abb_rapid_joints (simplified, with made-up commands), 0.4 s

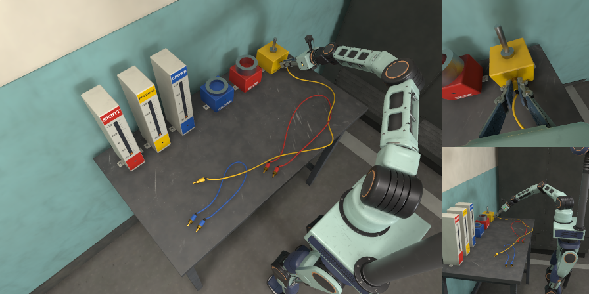R joints 64 79 44 61 -6 19 121, 694 -439 66, 74 0 -68, 0 -100 0, 13. Torso joints 438. Base. Camera 82 504 1054, 40 -34 -85, -66 -75 -1
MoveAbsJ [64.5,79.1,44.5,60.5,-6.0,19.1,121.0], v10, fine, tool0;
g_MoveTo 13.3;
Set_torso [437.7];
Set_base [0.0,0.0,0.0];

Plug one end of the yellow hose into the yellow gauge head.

MoveAbsJ [62.4,81.1,45.6,56.8,-5.7,19.0,120.2], v40, fine, tool0;
g_MoveTo 0.2;
Set_base [0.2,0.0,0.0];
